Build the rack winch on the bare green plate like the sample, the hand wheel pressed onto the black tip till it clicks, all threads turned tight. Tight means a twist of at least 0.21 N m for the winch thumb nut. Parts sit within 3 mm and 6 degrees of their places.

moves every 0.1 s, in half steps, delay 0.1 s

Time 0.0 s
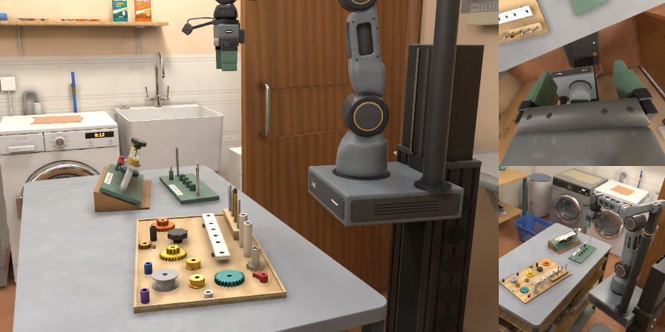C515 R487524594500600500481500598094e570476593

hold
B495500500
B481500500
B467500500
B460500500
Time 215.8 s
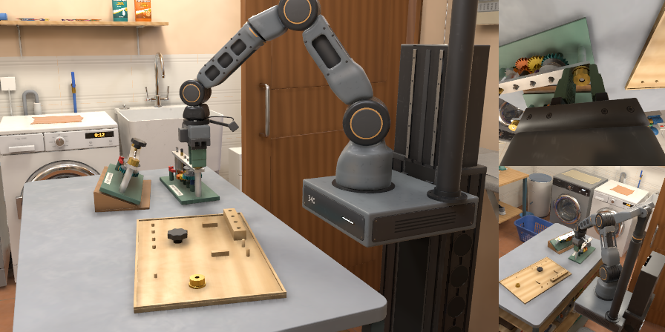C515 R466588588500600499506499400026e532488574

R500498500500522500500
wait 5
R499496498
hold
hold
R499496498500500500511
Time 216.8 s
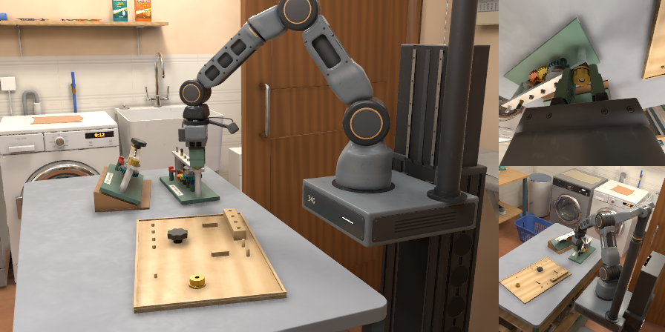C515 R466588588500600499501499400026e532488574

hold
hold
hold
hold
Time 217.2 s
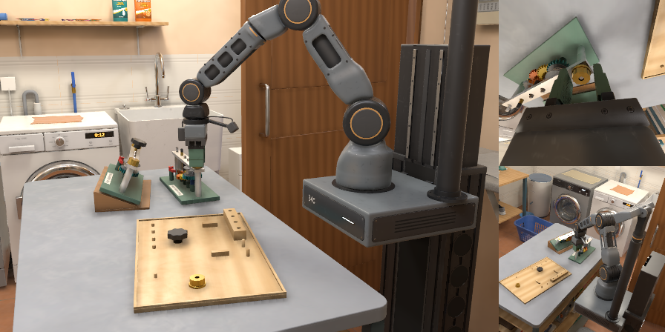C515 R466588588500600499501499400037e532488573

hold
R501500502500474500500
R501500502500432500500
R500500500500402500500
R500500500500392500500
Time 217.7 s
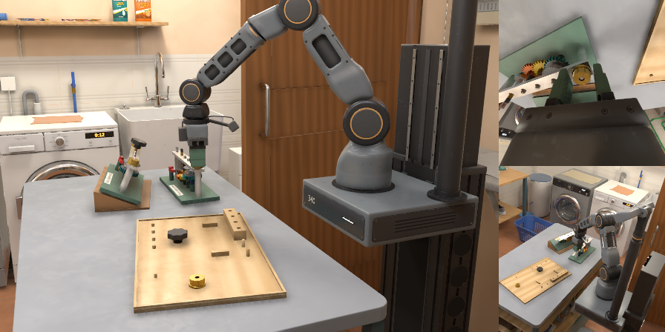C515 R466588588500600500535500406037e532488573

R500500500500392500500
R500500500500392500500
R500500500500392500500
R500500500500394500500
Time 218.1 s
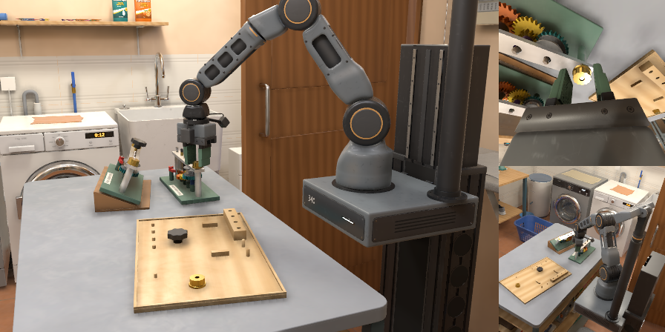C515 R466588588500600500596500472037e532488573

R500500500500394500500
R500500500500392500500
R500500500500392500500
R500500500500392500500
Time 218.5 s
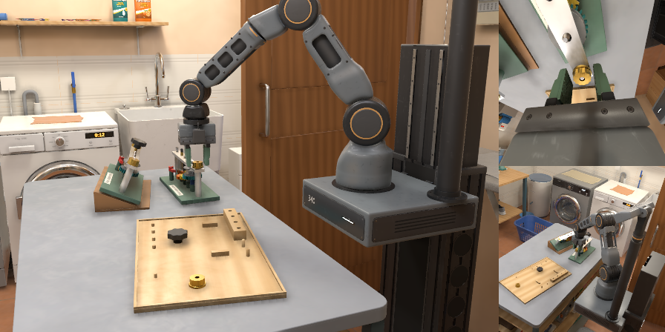C515 R466588588500600500586500551037e532488573

R500500500500392500500
R500500500500392500500
R500500500500392500500
R500500500500392500500
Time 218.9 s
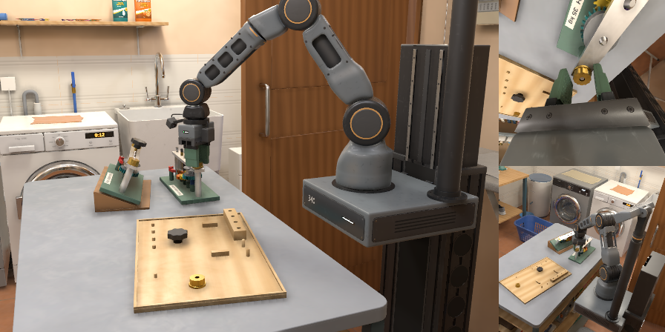C515 R466588588500600500531501595037e532488573

R500500500500392500500
R500500500500394500500
R500500500500394500500
R500500500500392500500
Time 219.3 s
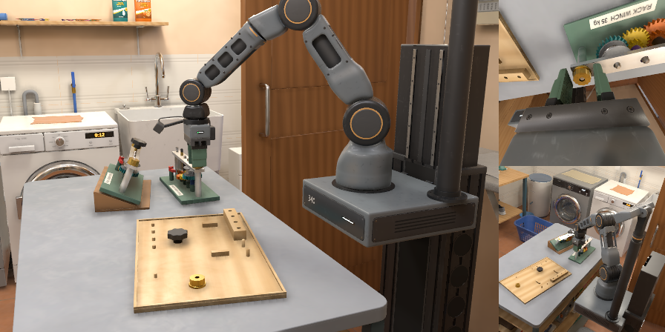C515 R466588588500600499452501588037e532488574

R500500500500390500500
R500500500500392500500
R500500500501394502500
R500500500501392502500
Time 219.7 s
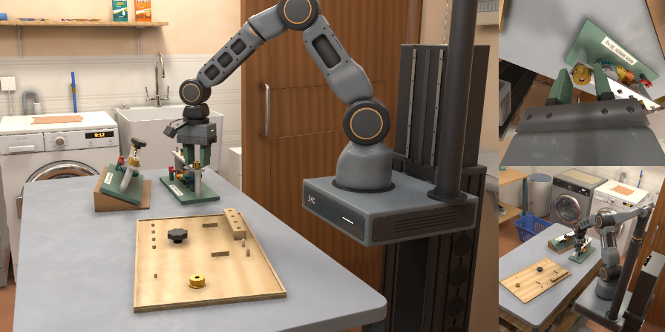C515 R466588588500600499403500524037e532488574

R502498499500392500500
R500500500500392500500
R500500500500392500500
R500500500500394500500
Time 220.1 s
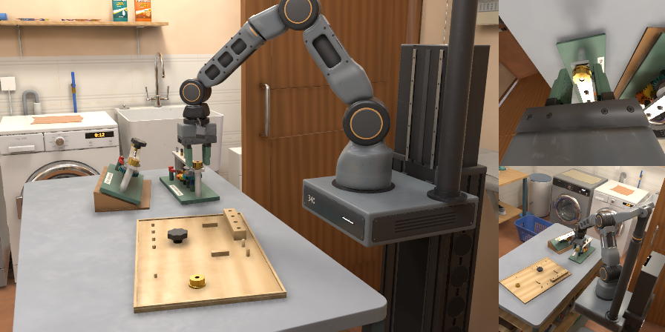C515 R466588588500600499423500436037e532488573

R500500500500418500500
R500500500500462500500
R500500500500490500500
hold
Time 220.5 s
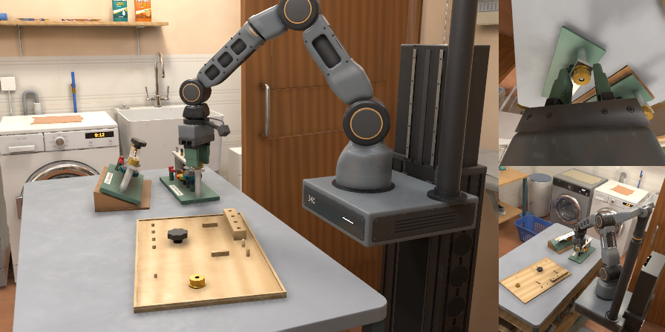C515 R466588588500600499452499412037e532488573

R500500500500500500463
hold
hold
hold
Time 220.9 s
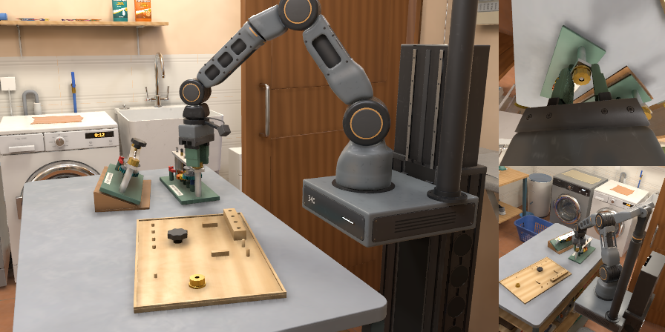C515 R466588588500600499452499412027e532488574

hold
hold
R500500500500526500500
R500500500500568500500
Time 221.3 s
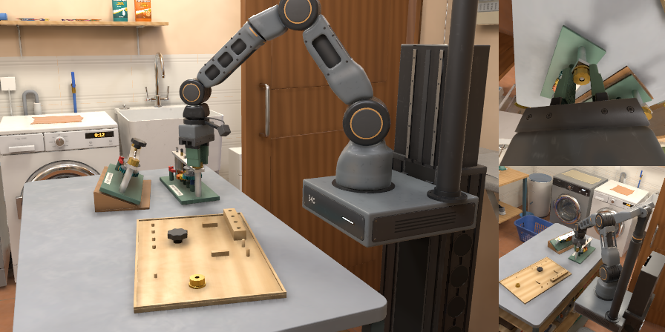C515 R466588588500600499445500416026e532488574

R500500500500598500500
R500500500500606500500
R500500500500608500500
R500500500500608500500
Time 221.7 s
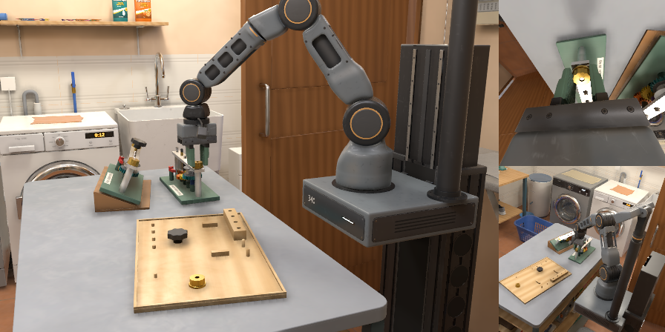C515 R466588588500600499402500479026e532488573

R500498500500608500500
R500498500500606500500
R500498500500608500500
R500498500500608500500
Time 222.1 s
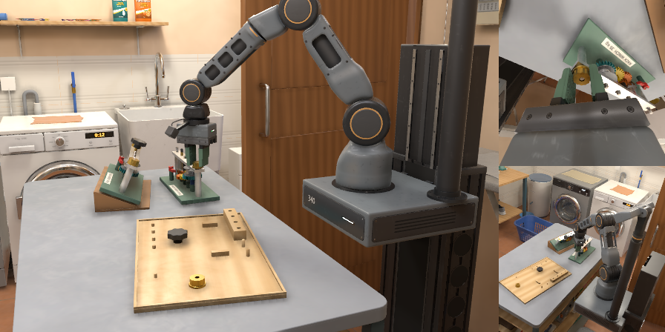C515 R466588588500600500418500557026e532488573

R500498500500608500500
R500498500500610500500
R500498500500608500500
R500498500500608500500
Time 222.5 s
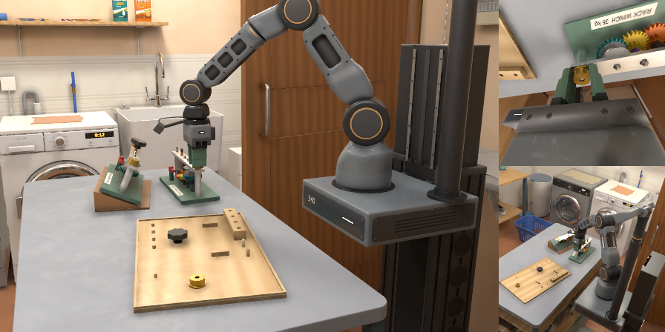C515 R466588588500600500496500600026e532488573

R500498500500606500500
R502498499500608500500
R502498499498610501500
R502498499498608501500
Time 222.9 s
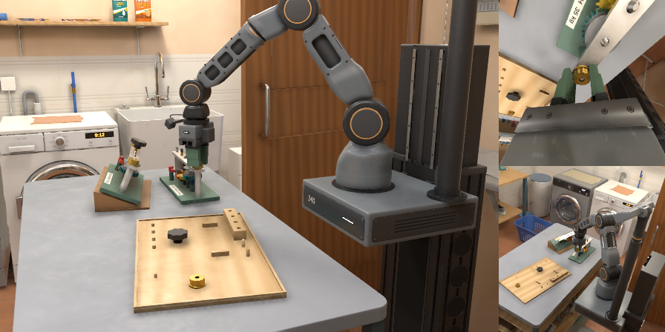C515 R466588588500600500571500571026e532488573

R502498499498608501500
R499498498498608501500
R499498498498608501500
R499498498498608501500
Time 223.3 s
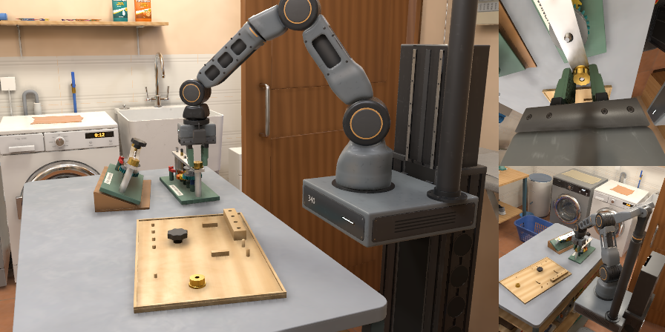C515 R466588588500600500600500497026e532488573

R499498498498610501500
R499498498498610501500
R499498498498608501500
R499498498498606501500
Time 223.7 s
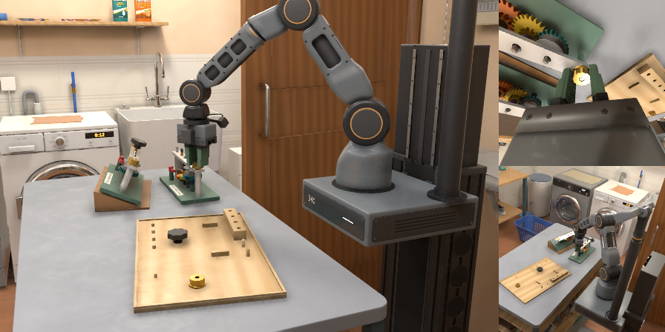C515 R466588588500600500566500424026e532488574

R499498498500608500500
R499498498500608500500
R499498498500584500500
R499498498500540500500
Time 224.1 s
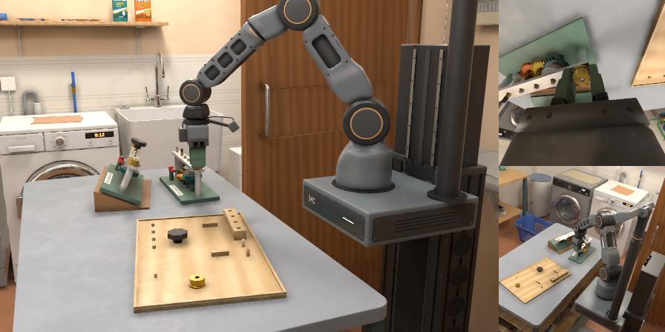C515 R466588588500600500504500400026e532488574

hold
hold
R499498498500498500511
hold
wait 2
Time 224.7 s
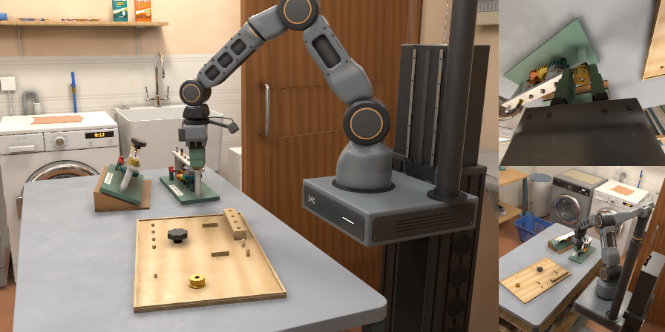C515 R466588588500600500502500400026e532488573

hold
hold
R501500502500492500500
R501500502500454500500
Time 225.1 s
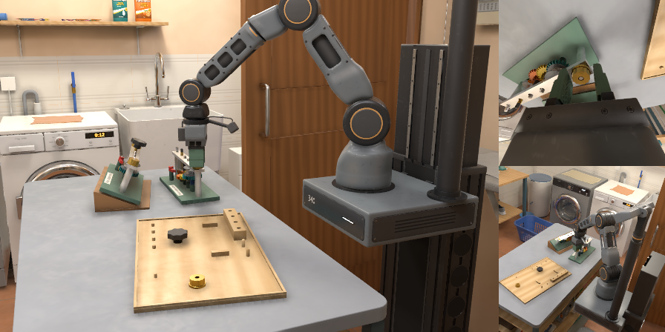C515 R466588588500600500505500400037e532488573

R500500500500414500500
R500500500500396500500
R500500500500392500500
R500500500500392500500
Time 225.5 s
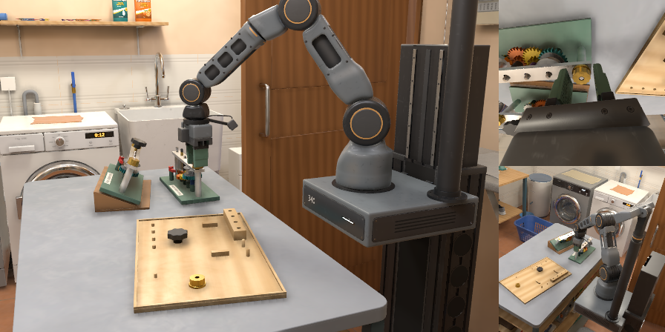C515 R466588588500600500570500429037e532488573

R500500500500394500500
R500500500500392500500
R500500500500390500500
R500500500500394500500
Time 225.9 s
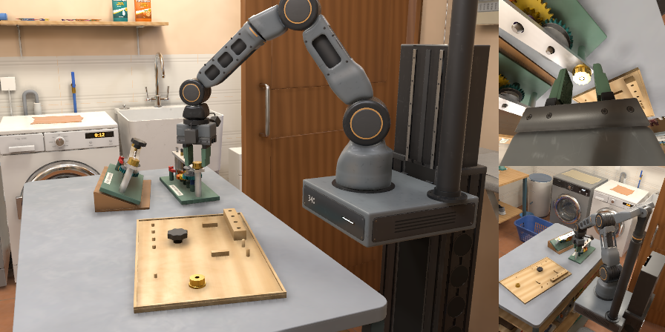C515 R466588588500600500600500503037e532488573

R500500500500392500500
R500498500500392500500
R500498500500392500500
R500500500500392500500
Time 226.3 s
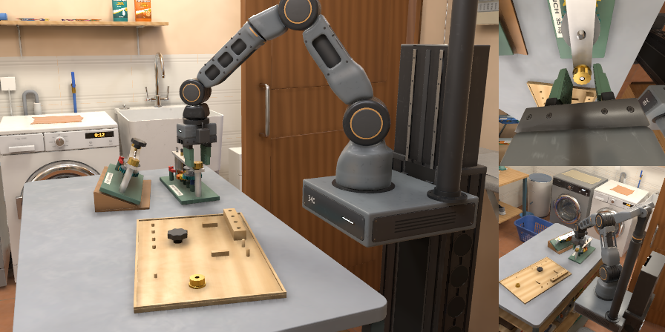C515 R466587588500600500566500575037e532488573

R500500500500392500500
R500500500500392500500
R500500500500394500500
R500500500500394500500
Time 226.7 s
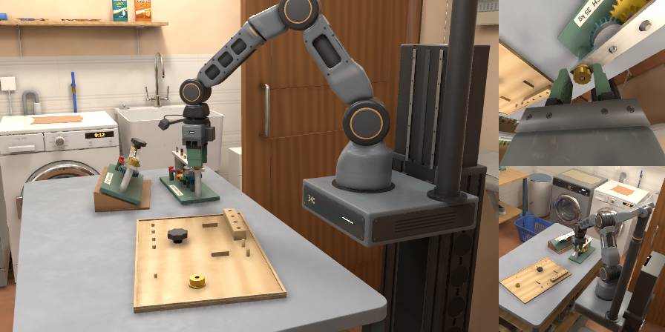C515 R466588588500600499500501600037e532488573

R500500500500392500500
R500500500500390500500
R500500500500392500500
R500500500501394502500
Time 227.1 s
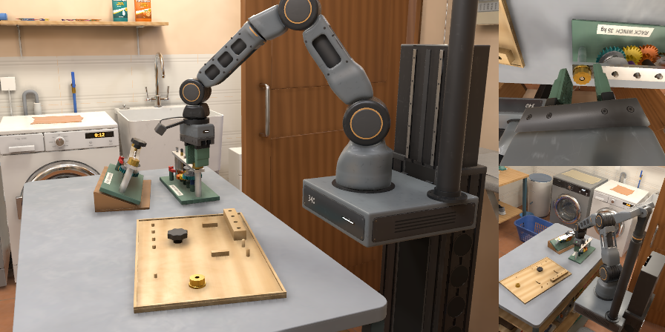C515 R466588588500600499420501560037e532488574

R500500500501394502500
R500500500500392500500
R500500500500392500500
R500500500500394500500
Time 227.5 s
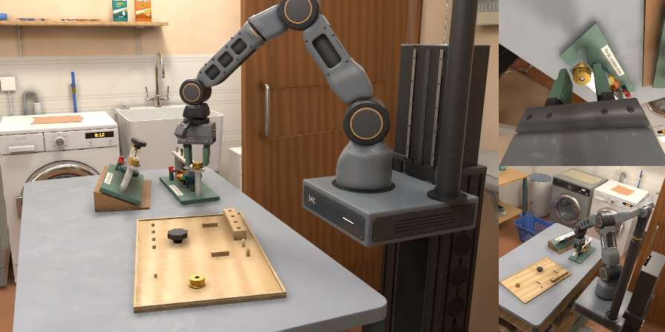C515 R466588588500600499402500483037e532488574

R500500500500392500500
R500500500500392500500
R500500500501400502500
R500500500501438502500
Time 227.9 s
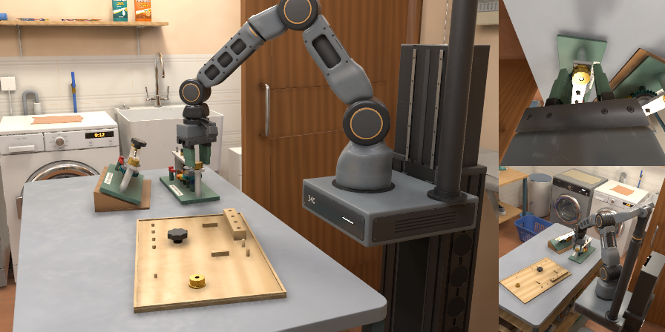C515 R466588588500600499444499417037e532488573

R500500500500478500500
hold
R500500500500500500463
hold
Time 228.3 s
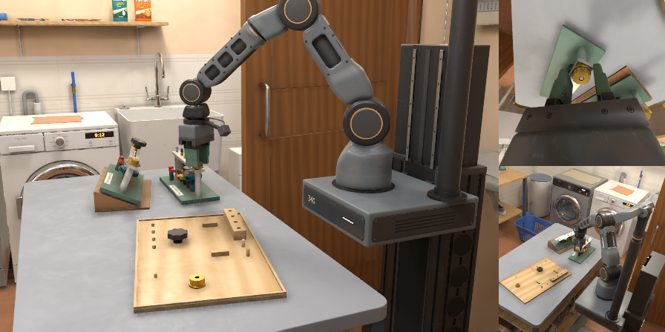C515 R466588588500600500453499412037e532488573

hold
hold
hold
hold
hold
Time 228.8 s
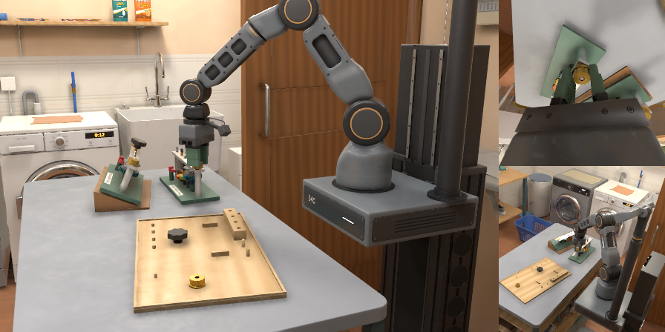C515 R466588588500600500452500412026e532488573

hold
R500500500500508500500
R500500500500546500500
R500500500500586500500
R500500500500604500500
